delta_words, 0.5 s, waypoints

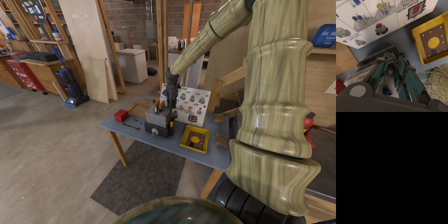R 25 467 674, 0 100 1, 44 1 -90, 21. Base. Head -32 38. Camera 682, 0 62 79, 100 0 0

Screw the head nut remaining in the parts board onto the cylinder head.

R right 1 near 5 cw 13 close 12 B500500500 E501500
